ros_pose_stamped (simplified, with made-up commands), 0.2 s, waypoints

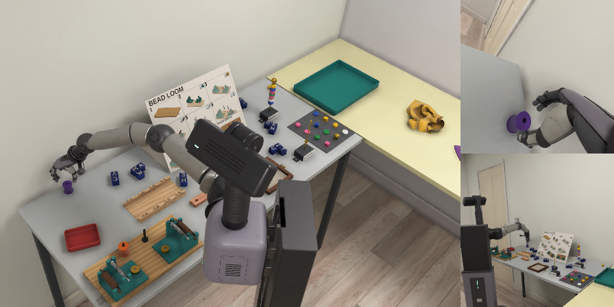R 645 -404 863, 0 0 -100, 100 -6 0, 49, tips 12 9 105, 20 70 106, 5 70 105, -8 33 55. Base. Camera 105 845 2210, -2 -73 -68, -100 -3 7
pose: {position: {x: 0.6449, y: -0.4045, z: 0.8629}, orientation: {x: -0.729, y: -0.685, z: 0.000, w: 0.001}}
gripper: {position: 0.0488}
thumb: {thumb_x: 0.0122, thumb_y: 0.0087, thumb_z: 0.1046}
index: {index_x: 0.0201, index_y: 0.0705, index_z: 0.1057}
middle: {middle_x: 0.0053, middle_y: 0.0697, middle_z: 0.1052}
ring: {ring_x: -0.0084, ring_y: 0.0335, ring_z: 0.0553}
base: {forward: 0.0000, left: 0.0000, turn_left: 0.000}

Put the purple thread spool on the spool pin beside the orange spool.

pose: {position: {x: 0.6449, y: -0.4045, z: 0.8289}, orientation: {x: -0.728, y: -0.685, z: 0.000, w: 0.001}}
gripper: {position: 0.0363}
thumb: {thumb_x: 0.0125, thumb_y: 0.0152, thumb_z: 0.1042}
index: {index_x: 0.0201, index_y: 0.0662, index_z: 0.1052}
middle: {middle_x: 0.0053, middle_y: 0.0655, middle_z: 0.1047}
ring: {ring_x: -0.0084, ring_y: 0.0334, ring_z: 0.0539}
